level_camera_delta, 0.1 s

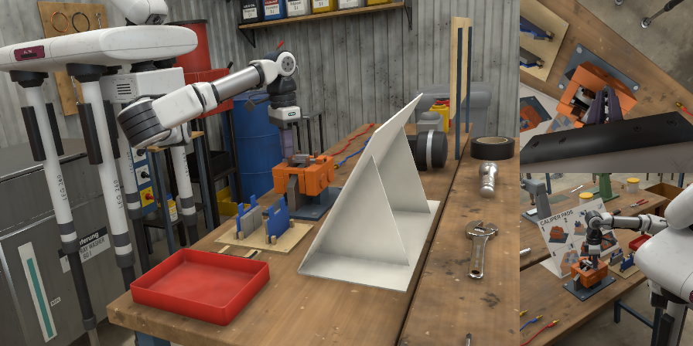R 44 263 1078, 0 100 0, -31 0 95, 8. Base. Camera 400, -3 28 96, 99 11 0

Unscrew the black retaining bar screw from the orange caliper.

R500500499499501500515 B500500500
